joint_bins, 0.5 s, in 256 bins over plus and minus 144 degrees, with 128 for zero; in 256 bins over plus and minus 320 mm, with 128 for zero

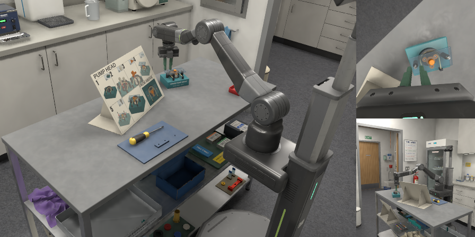R joints 2 67 31 0 82 -154, 786 -90 108, 0 0 -100, -47 -88 0, 20. Torso joints 522. Base. Camera -496 1096 901, 59 -60 -54, -68 -73 6

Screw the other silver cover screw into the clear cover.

128 129 128 128 127 128 0 128 128 128 128
